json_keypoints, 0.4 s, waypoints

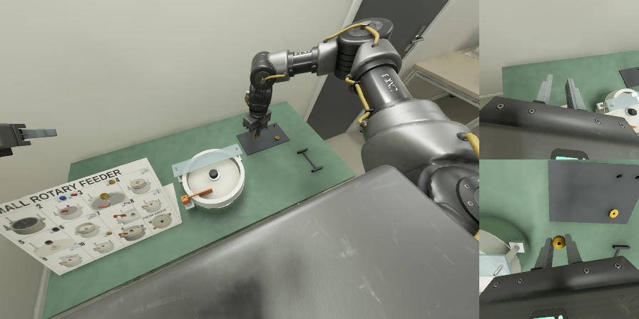R 535 -287 944, 1 0 -100, 26 -97 0, 24. L 589 329 1168, 67 -28 -68, -39 -92 0, 27. Base. Camera 116 -28 1477, 51 -22 -83, -40 -92 0
{"right": {"points": [533.9, -286.8, 1063.6, 528.9, -265.9, 943.6, 540.2, -308.1, 943.7]}, "left": {"points": [508.5, 362.8, 1250.1, 580.3, 307.7, 1168.0, 598.4, 350.7, 1168.1]}, "base": [0.0, 0.0, 0.000]}

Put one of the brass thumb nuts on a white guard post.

{"right": {"points": [500.2, -206.9, 1133.2, 497.5, -197.2, 1013.2, 502.7, -216.6, 1013.2]}, "left": {"points": [508.0, 362.6, 1250.3, 579.9, 307.4, 1168.3, 597.9, 350.4, 1168.4]}}
